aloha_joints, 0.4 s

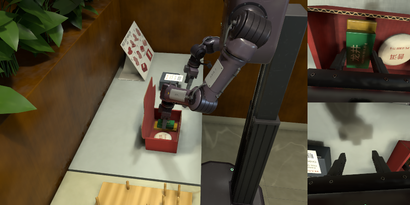R joints -41 6 18 117 -44 -58 23, 261 -278 140, 21 7 -97, -19 98 3, 59. L joints 23 6 -69 62 -33 -58 96, 366 -39 36, 12 -1 -99, 2 100 0, 53. Torso joints 902. Base. Camera 245 1082 1027, 13 -79 -60, -99 -15 -2
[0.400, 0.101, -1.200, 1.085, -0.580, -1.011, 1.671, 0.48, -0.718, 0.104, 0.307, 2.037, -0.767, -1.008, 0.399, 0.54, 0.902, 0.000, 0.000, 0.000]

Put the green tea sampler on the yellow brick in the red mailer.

[0.400, 0.101, -1.199, 1.085, -0.582, -1.012, 1.671, 0.58, -0.717, 0.104, 0.307, 2.037, -0.768, -1.008, 0.400, 0.54, 0.902, 0.000, 0.000, 0.000]
